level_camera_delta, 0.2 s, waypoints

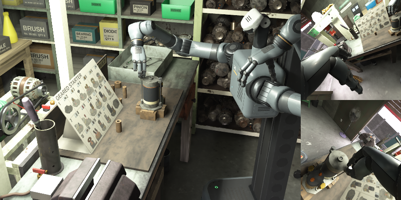R -47 820 1700, -1 100 -7, 8 -7 -99, 6, tips 16 35 123, 25 59 125, 6 56 124, -14 43 56. L 369 599 1197, 0 100 -1, 100 0 8, 96, tips 17 13 122, 29 -106 123, 6 -107 125, -18 -107 121. Base. Camera 1848, 0 49 87, 100 1 0

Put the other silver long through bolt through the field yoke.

R501500500502521499494t502515495i499491497m500494498r500500500 L500500500 B500500500
